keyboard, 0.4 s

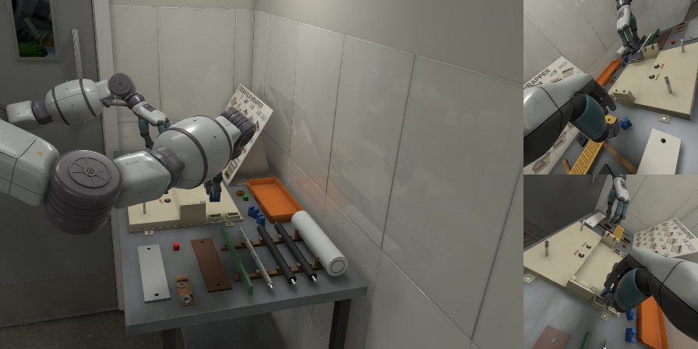R -106 571 1214, -1 100 0, -30 0 96, 10, tips 22 43 153, 34 74 154, 10 72 154. L -329 575 1545, 19 98 -8, -90 20 38, 30, tips 21 -32 153, 33 -83 154, 9 -83 154. Base. Camera 1476, 2 39 92, 100 -5 0

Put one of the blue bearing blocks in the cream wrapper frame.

R> d2 f34 w4 x10
